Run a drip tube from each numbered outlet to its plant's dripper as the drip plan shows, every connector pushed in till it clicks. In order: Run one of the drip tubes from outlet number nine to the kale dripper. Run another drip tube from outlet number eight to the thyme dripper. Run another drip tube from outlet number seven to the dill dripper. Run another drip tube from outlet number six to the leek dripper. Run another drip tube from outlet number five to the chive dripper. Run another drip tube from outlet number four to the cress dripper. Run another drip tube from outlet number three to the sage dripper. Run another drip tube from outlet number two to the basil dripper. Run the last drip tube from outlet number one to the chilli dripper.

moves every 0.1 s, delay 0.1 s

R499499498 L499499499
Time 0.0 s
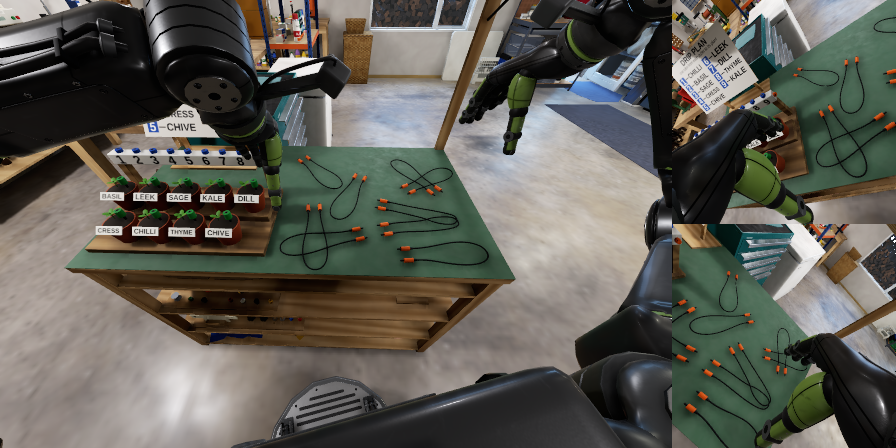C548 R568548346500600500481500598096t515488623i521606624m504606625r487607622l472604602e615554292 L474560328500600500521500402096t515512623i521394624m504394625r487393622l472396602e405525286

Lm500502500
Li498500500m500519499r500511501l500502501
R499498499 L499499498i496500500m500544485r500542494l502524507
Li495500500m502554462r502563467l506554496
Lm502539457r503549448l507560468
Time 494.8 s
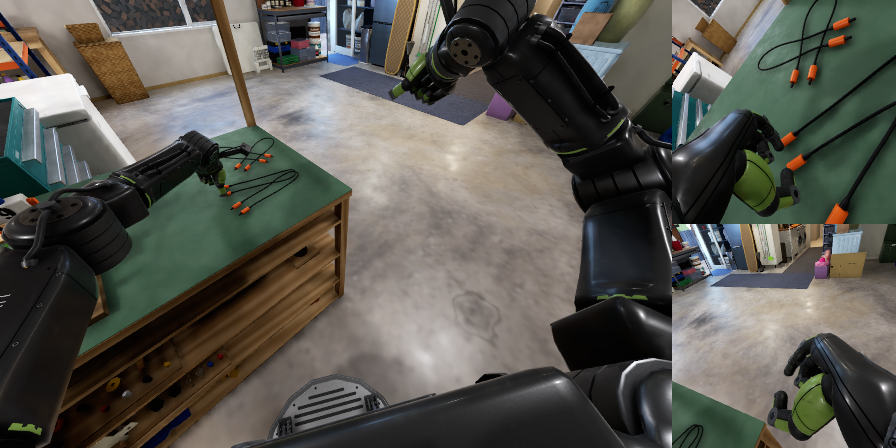C548 R534543376450571549569500572011t518528606i518565608m506543574r490540566l478539560e599549308 L409618392492600496546500411013t517473606i518433608m506457575r490460566l478461559e414559296

L502504497
L501504497500500500500
L501504497
L501504497
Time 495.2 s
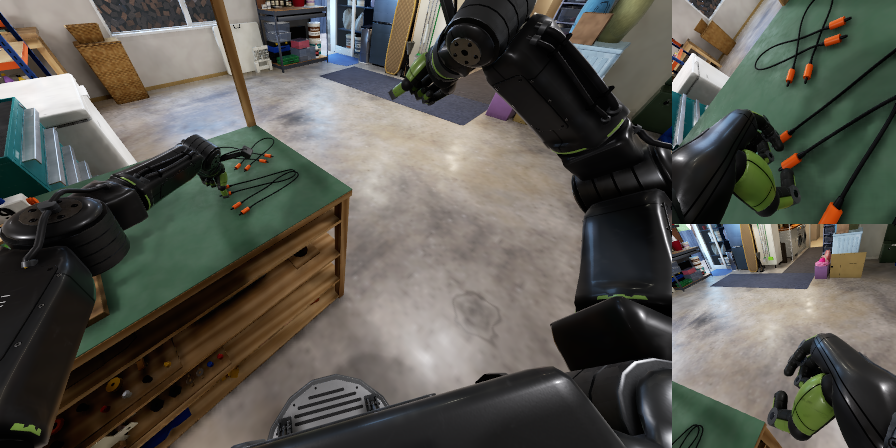C548 R534543376450571549569500572011t518528606i518565608m506543574r490540566l478539560e599549308 L410620391493600496546500411013t517473606i518433608m506457575r490460566l478461559e414560295

L501504498
L500504497
L501503497
L501502495
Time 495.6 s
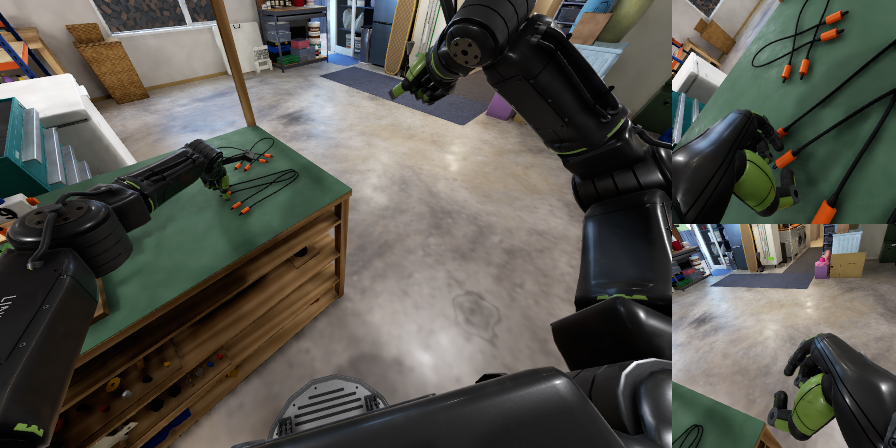C548 R534543376450571549569500572011t518528606i518565608m506543574r490540566l478539560e599549308 L410623391492600496546500411013t517473606i518433608m506457575r490460566l478461559e414561295

L502502494
L501501494
L502501494
hold
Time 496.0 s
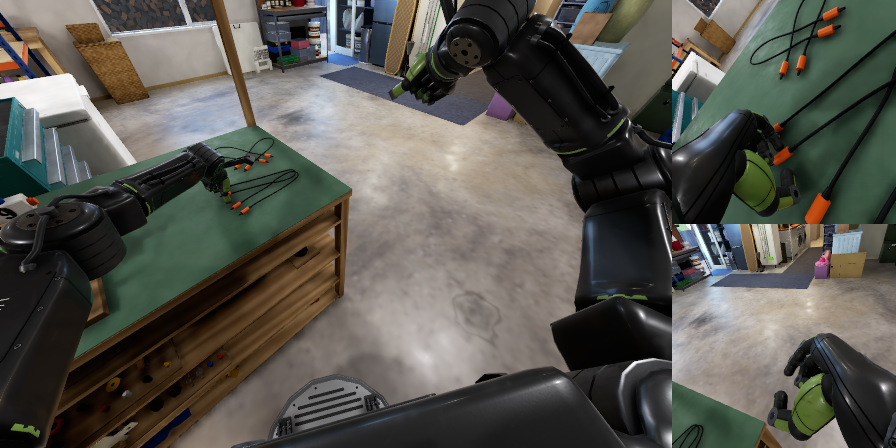C548 R534543376450571549569500572011t518528606i518565608m506543574r490540566l478539560e599549308 L411624389492600496546500411013t517473606i518433608m506457575r490460566l478461559e411561294

L500501497
L500501498
L500502498
L500501499
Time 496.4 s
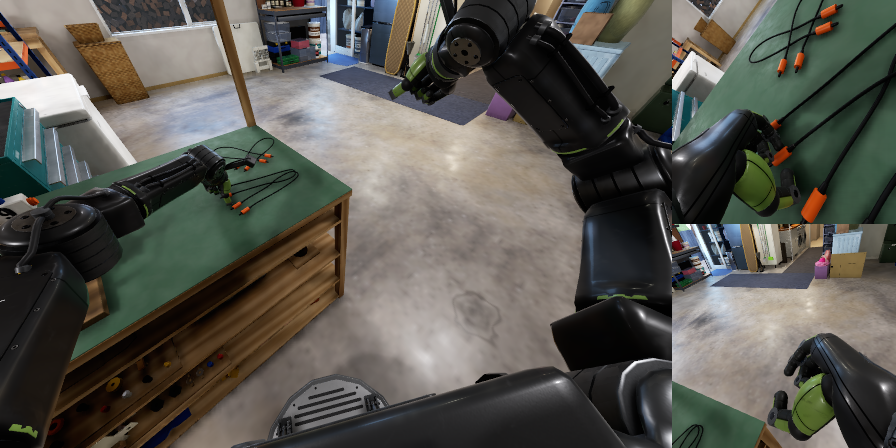C548 R534543376450571549569500572011t518528606i518565608m506543574r490540566l478539560e599549308 L411625389492600496546500411013t517473606i518433608m506457575r490460566l478461559e411561294

L500502499
L500503498i499499500
L500503498
L500499499
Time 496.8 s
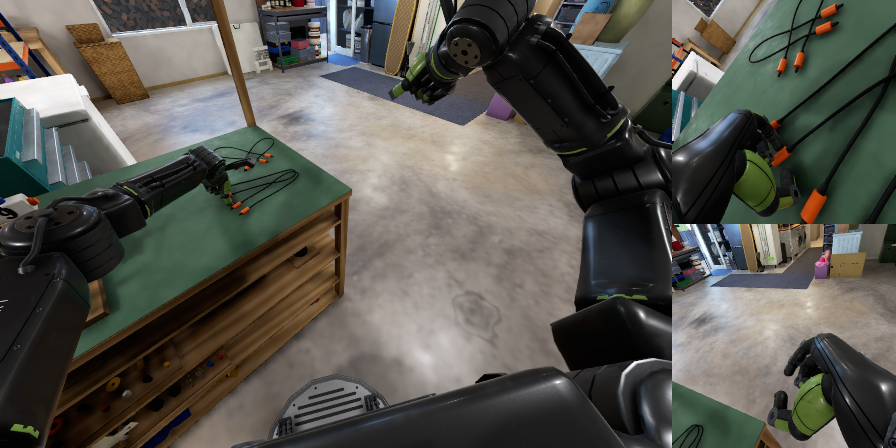C548 R534543376450571549569500572011t518528606i518565608m506543574r490540566l478539560e599549308 L411625389492600497546501411013t517473606i518434607m506457575r490460566l478461559e411562294

Li499498501
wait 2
Li499499501
L499499498
L499500498t500495500i500504501
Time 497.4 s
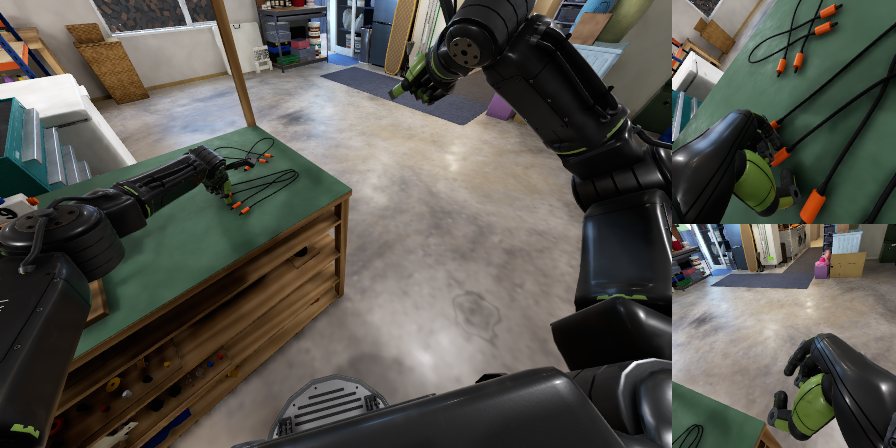C548 R534543376450571549569500572011t518528606i518565608m506543574r490540566l478539560e599549308 L411625389492600496546500411014t517473606i517433607m506457575r490460566l478461559e411561294

L499501498
L500502498i500505500
Li500505500
Lt500499500
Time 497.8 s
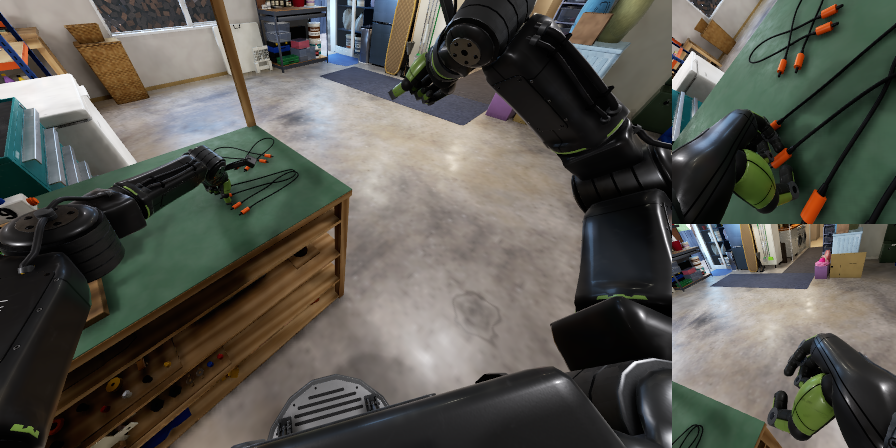C548 R534543376450571549569500572011t518528606i518565608m506543574r490540566l478539560e599549308 L411625389492600497546501411006t517468606i518438607m506457574r490460566l478461559e411562294

L500502498t500498500i500504501
Lt500497500i500504501
Lt500497500i500504501
Lt500501500i500501500
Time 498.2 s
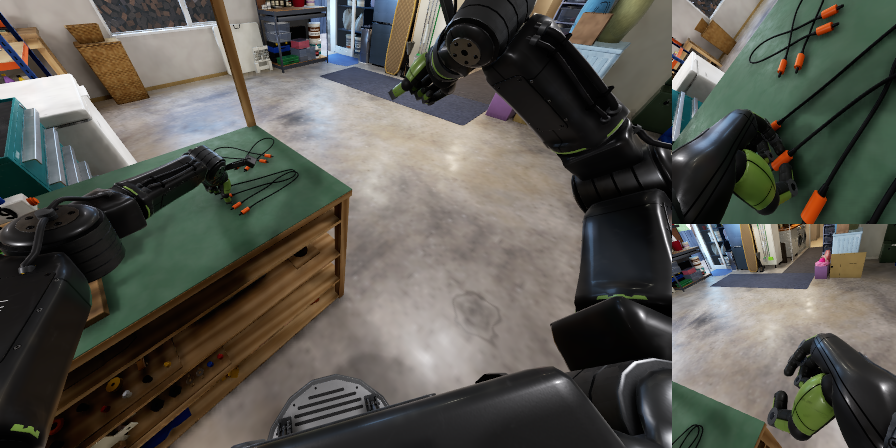C548 R534543376450571549569500572011t518528606i518565608m506543574r490540566l478539560e599549308 L411625389492600497546501411003t517466607i518441608m506457574r490460566l478461559e411562294

Lt501498498i501503498m500500499r500500499
Lt501495497i501505497m500500497r500500497l501500497
Lt501493496i501506497
Lt501494497m500500497r500500497
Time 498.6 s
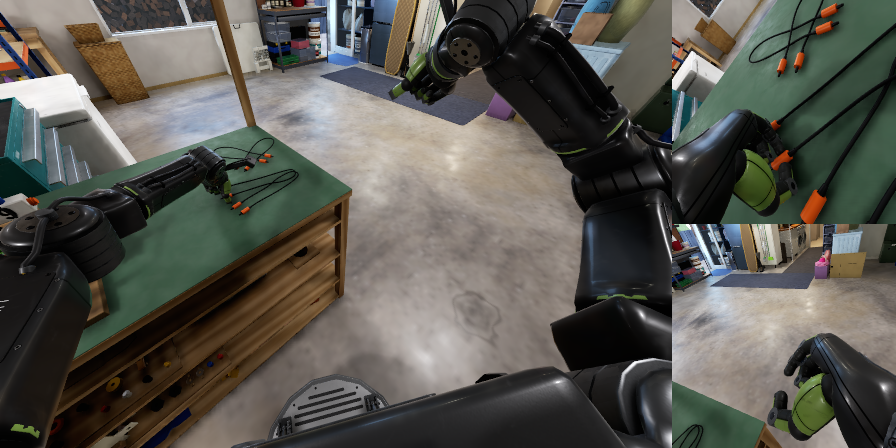C548 R534543376450571549569500572011t518528606i518565608m506543574r490540566l478539560e599549308 L411625389492600497546501411002t518466606i519442606m506457572r490460564l479461558e411562294

Rt499494501i499506500 L501499497t501491496i501508497m500500497r500500497l500500498
L501492497t501487493i502513494m500500497l500500498
Rt499496500 L500482499502500501500m500500497r500500497l501499498
L503473500508501504500t502486493i501513493m500500497l501499498
